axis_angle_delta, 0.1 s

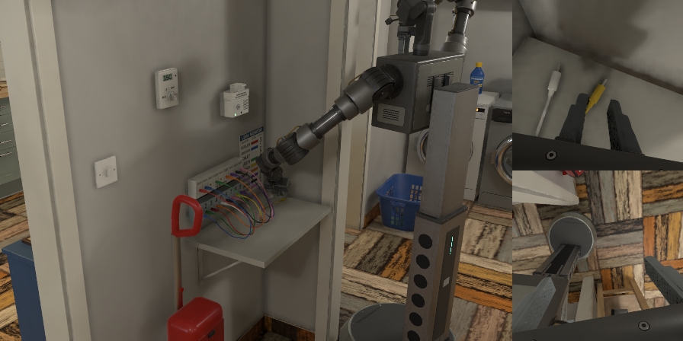R 280 -249 666, 0 0 -100, 34 -94 0, 110. L 536 250 43, 26 -58 -77, -91 -41 0, 25. Base. Camera -1040 1891 966, 69 -65 -34, -68 -73 0

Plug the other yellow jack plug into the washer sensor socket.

right position: 0.1 0.0 0.0
left position: 0.3 -0.6 -0.7; rotation: 0.40 0.20 0.90 0.1
base: 0.0 0.0 0.0
